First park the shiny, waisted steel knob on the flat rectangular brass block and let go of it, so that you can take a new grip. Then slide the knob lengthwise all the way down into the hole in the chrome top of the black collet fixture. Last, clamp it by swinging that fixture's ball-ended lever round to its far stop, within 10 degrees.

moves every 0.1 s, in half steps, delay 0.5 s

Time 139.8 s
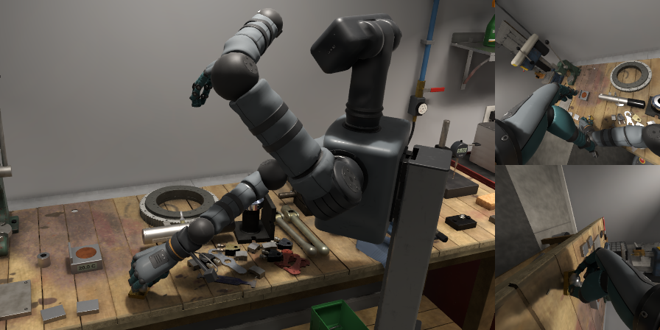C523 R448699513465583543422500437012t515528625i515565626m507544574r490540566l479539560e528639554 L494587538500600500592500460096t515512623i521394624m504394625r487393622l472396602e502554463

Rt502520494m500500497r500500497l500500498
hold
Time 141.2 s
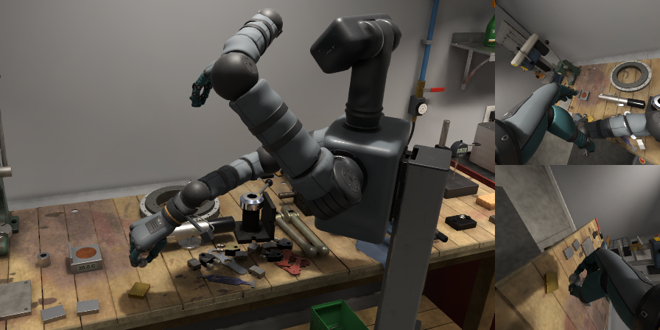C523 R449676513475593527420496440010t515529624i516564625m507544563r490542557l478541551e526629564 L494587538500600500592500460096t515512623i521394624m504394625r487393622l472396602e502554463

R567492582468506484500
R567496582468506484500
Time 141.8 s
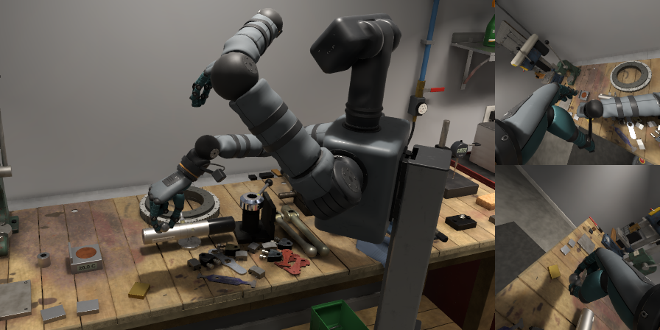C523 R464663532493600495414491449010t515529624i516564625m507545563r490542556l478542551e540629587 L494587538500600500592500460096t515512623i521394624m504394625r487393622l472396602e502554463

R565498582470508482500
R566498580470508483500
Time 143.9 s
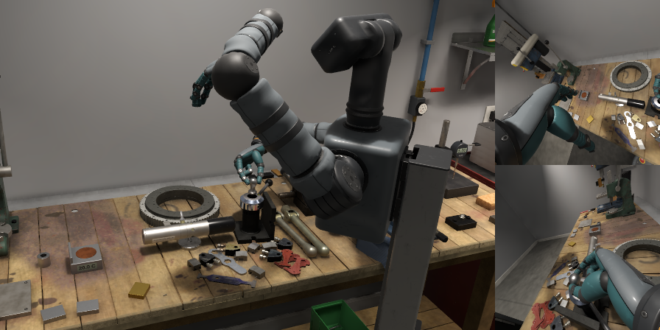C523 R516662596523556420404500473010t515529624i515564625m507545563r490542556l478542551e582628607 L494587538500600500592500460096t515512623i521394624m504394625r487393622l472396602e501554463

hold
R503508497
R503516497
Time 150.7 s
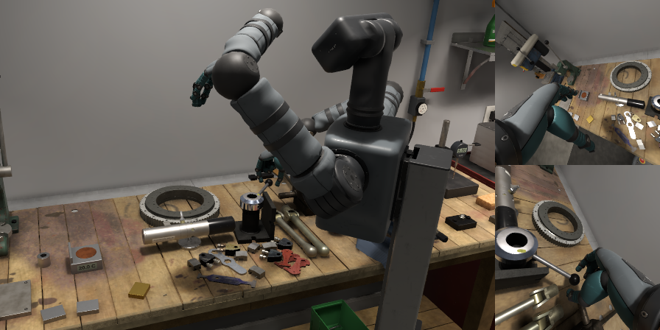C523 R531675625500600500409500542026t515518624i515575625m506543574r490541566l479539559e612596606 L494587538500600500592500460096t515512623i521394624m504394625r487393622l472396602e501554463

Rt500504500i500495500
Rt500504500i500495500
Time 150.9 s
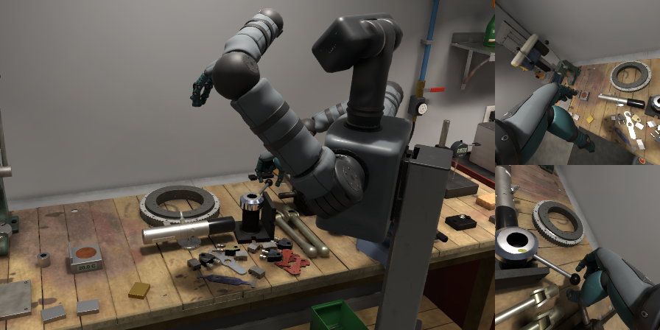C523 R531675624500600500409500542026t515518624i515575625m506543574r490541566l479539559e612596606 L494587538500600500592500460096t515512623i521394624m504394625r487393622l472396602e501554463

Rt500504500i500495500
Rt500504500i500497500
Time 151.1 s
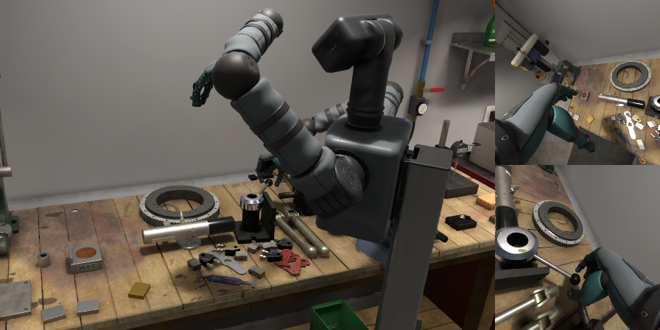C523 R531675624500600500409500542020t515523624i515571625m506543574r490541566l479539559e612596606 L494587538500600500592500460096t515512623i521394624m504394625r487393622l472396602e501554463

Rt500504500i500500499
Rt500506498i501492498
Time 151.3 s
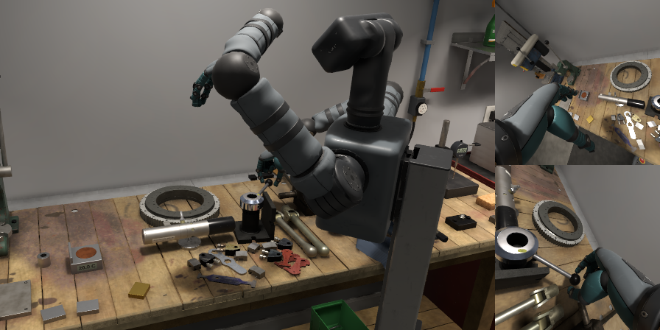C523 R531675624500600500409500542017t515524624i515569625m506543574r490541566l479539559e612596606 L494587538500600500592500460096t515512623i521394624m504394625r487393622l472396602e501554463

Rt501519494i503479493m500500497r500500498l500500498
Rt503530488i506468487r500500497
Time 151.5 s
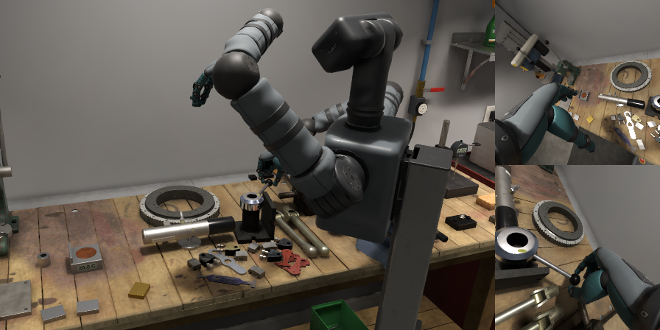C523 R531675624500600500409500542013t515527624i515566626m506543574r490541566l479539559e612596606 L494587538500600500592500460096t515512623i521394624m504394625r487393622l472396602e501554463

Rt503532486i506466484m500500497l501500497
Rt504533486m500500497r500500497
Rm500500497r500500497l501501498
Rm500500497l500500498
Rm500500497r500500497l500500498
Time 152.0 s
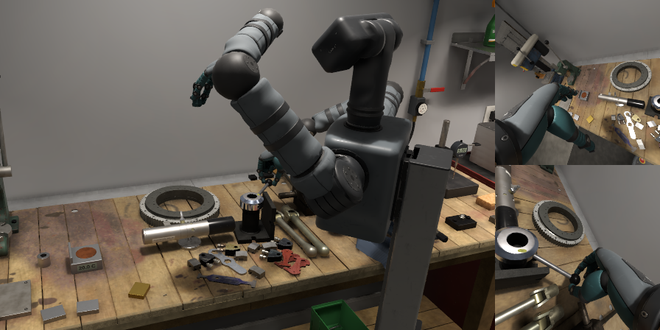C523 R531675624500600500409500542010t515529624i515565625m506543573r490540565l479539558e612596606 L494587538500600500592500460096t515512623i521394624m504394625r487393622l472396602e501554463

R500500496
R491500499500492500500m500500497r500501497l500501498
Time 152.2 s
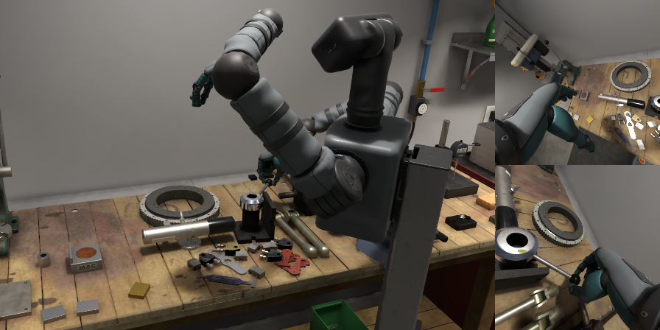C523 R531675624500600500409500542009t515530624i515564625m506544571r490540563l479539557e612596606 L494587538500600500592500460096t515512623i521394624m504394625r487393622l472396602e501554463

R482502504500482500500
R471502507500472500500m500500497l500501498
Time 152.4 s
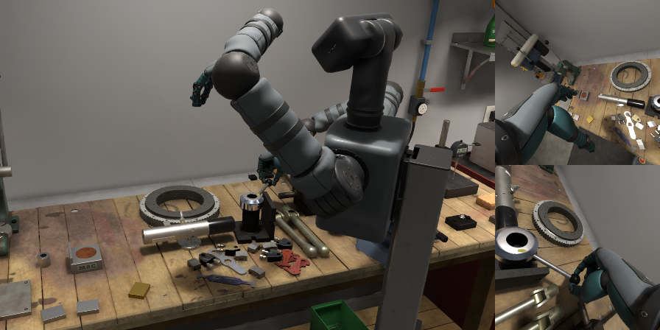C523 R531675625500600500409500542009t516530624i516564625m506544569r490540561l479540555e612596606 L494587538500600500592500460096t515512623i521394624m504394625r487393622l472396602e501554463

R460502509500466500500m500501498r499501498
R458502507501464502500
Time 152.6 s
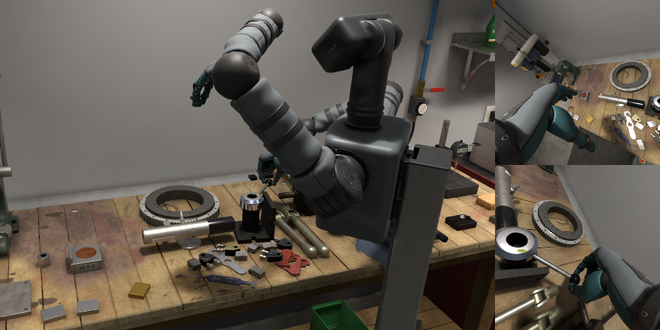C523 R531675625500600500409500542009t516530624i516564625m506544567r491540560l479539554e612596606 L494587538500600500592500460096t515512623i521394624m504394625r487393622l472396602e501554463

R456500504501462502500
R458500501502462499500r500502499l500501500
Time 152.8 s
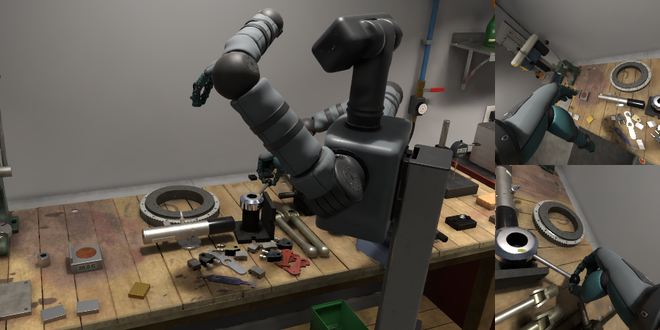C523 R530675625500600500408500538009t516530624i516564625m506544565r491541558l479540553e611598606 L494587538500600500592500460096t515512623i521394624m504394625r487393622l472396602e501554463

R458502497502462499500
R457502495501462502500
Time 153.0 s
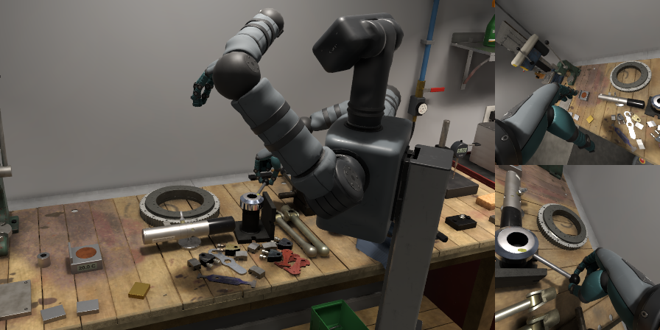C523 R526675626501600500404501528009t516530624i516564625m506544564r491541557l479540552e608603607 L494587538500600500592500460096t515512623i521394624m504394625r487393622l472396602e501554463

R458502490501462502500
R459502488500462500500
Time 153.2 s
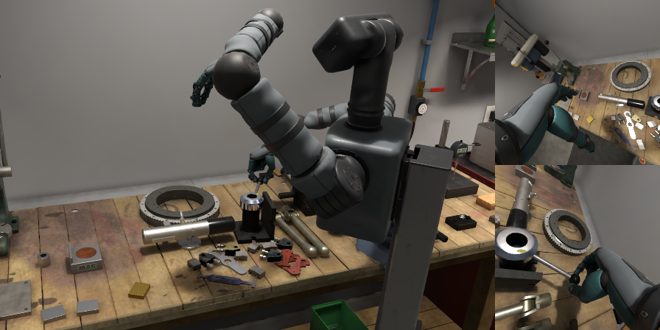C523 R522675627500600500401500514009t516530624i516564625m506545563r490542556l479541551e605609608 L494587538500600500592500460096t515512623i521394624m504394625r487393622l472396602e501554463

R459502483502464499500
R461502481502464499500
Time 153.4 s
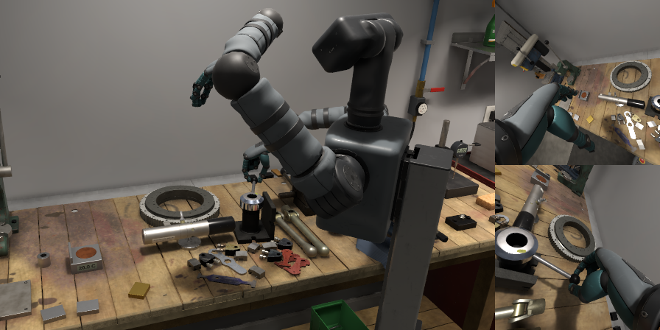C523 R518675628500600500400500503010t516530624i516564625m506545563r490542556l478541551e603613608 L494587538500600500592500460096t515512623i521394624m504394625r487393622l472396602e501554463

R462500478500462500500
R463502476500462500500
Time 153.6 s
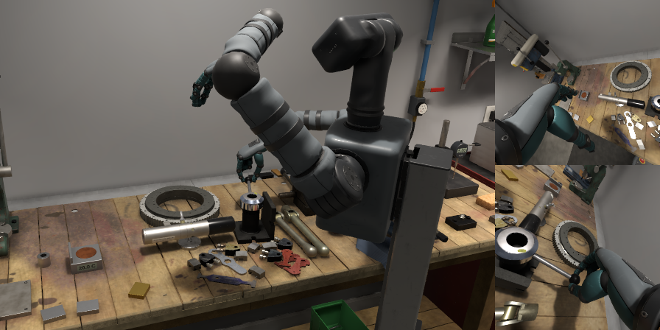C523 R513675628500600500401500489010t516530624i516564625m506545563r490543556l478542551e597619609 L494587538500600500592500460096t515512623i521394624m504394625r487393622l472396602e501554463

R464502473502462499500
R467502470502462499500
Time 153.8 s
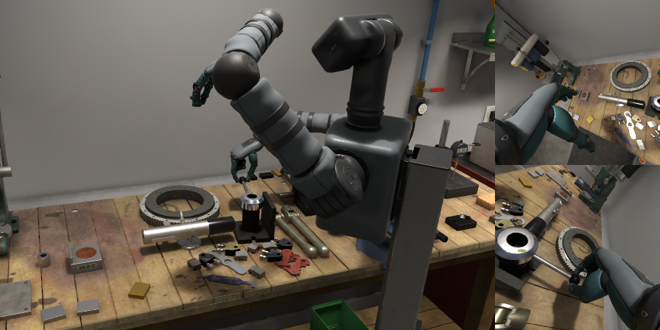C523 R507675626500600499404500472009t516530624i516564625m506545563r490543556l478542551e587624608 L494587538500600500592500460096t515512623i521394624m504394625r487393622l472396602e501554463

R471502468502464499500
R473502468502464499500
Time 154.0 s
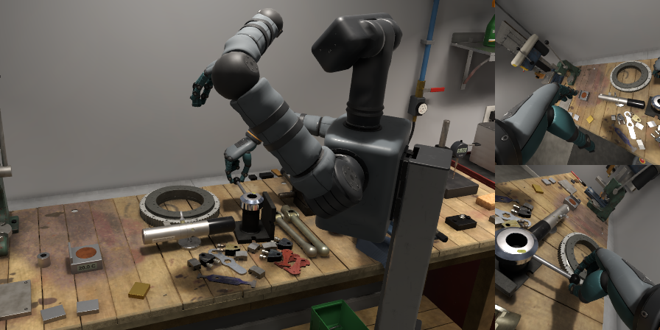C523 R504675625500600500408500462009t516530624i516564625m506545563r490543556l478542551e583626608 L494587538500600500592500460096t515512623i521394624m504394625r487393622l472396602e501554463

R476502466500466500500
R482502470500472500500
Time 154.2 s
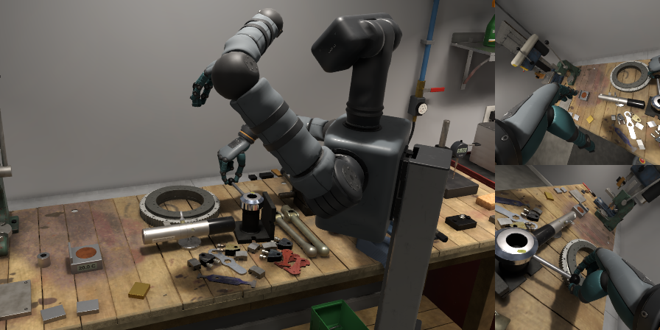C523 R498675622500600499416499446009t516530624i516564625m506545563r490543556l478542551e572627606 L494587538500600500592500460096t515512623i521394624m504394625r487393622l472396602e501554463

R490500480502480499500
R498500488
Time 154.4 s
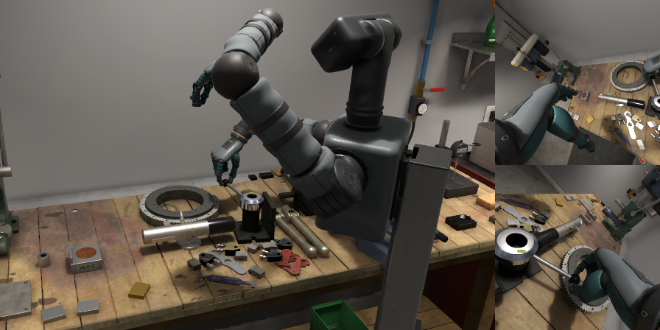C523 R494675619500600499425499434009t516530624i516564625m506545563r490543556l478542551e565627604 L494587538500600500592500460096t515512623i521394624m504394625r487393622l472396602e501554463

hold
R504500494500500500500
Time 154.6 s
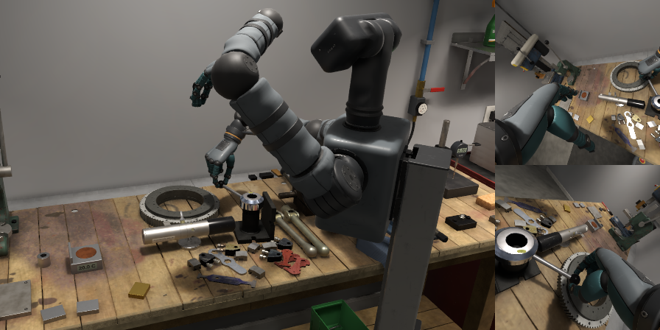C523 R491675616500600499434499425009t516530624i516564625m506545563r490543556l478542551e558626602 L494587538500600500592500460096t515512623i521394624m504394625r487393622l472396602e501553463

hold
Rt503526490i504475490
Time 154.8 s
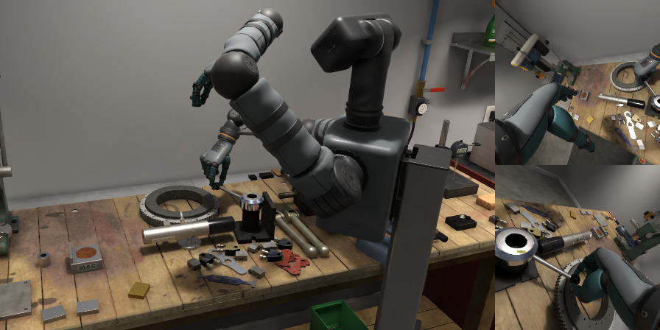C523 R489675614499600499440499420009t516530624i516564625m506545563r490543556l478542551e556625601 L494587538500600500592500460096t515512623i521394624m504394625r487393622l472396602e501553463

Rt501509498i501491498
R504502494t499500500i497501500
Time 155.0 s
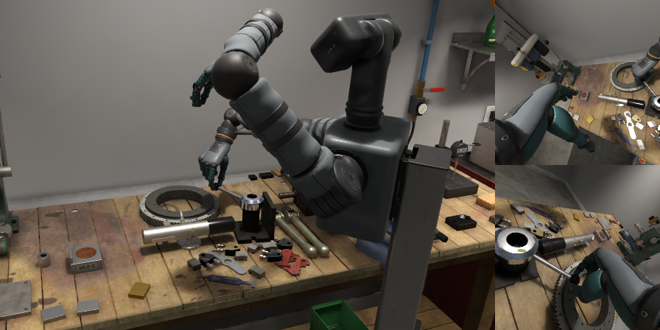C523 R488675613500600500444500417010t516529624i516563625m506545563r490543556l478542551e554625600 L494587538500600500592500460096t515512623i521394624m504394625r487393622l472396602e501553463

Rt501499500i493504500
Rt502499500i498504500
